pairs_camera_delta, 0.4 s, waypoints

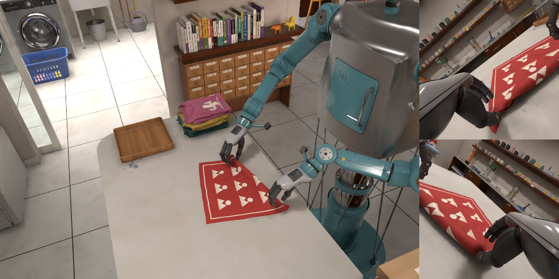R 92 79 1304, -6 91 40, -77 22 -60, 33, tips 15 23 124, 21 70 125, 4 71 125. L 238 206 1124, -20 79 58, 87 -13 47, 34, tips 15 -23 124, 21 -71 125, 4 -71 125. Base. Camera 899, -7 -79 -61

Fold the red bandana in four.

R: position x=+2 y=-12 z=-5 rotation rx=+1.3 ry=+0.7 rz=-1.0 grip=+4 thumb thumb_x=+0 thumb_y=-2 thumb_z=+0 index index_x=+0 index_y=+3 index_z=+0 middle middle_x=+0 middle_y=+2 middle_z=+0 | L: position x=+3 y=-15 z=-8 rotation rx=+0.0 ry=+1.4 rz=-1.7 grip=+4 thumb thumb_x=+0 thumb_y=+2 thumb_z=+0 index index_x=+0 index_y=-2 index_z=+0 middle middle_x=+0 middle_y=-2 middle_z=+0
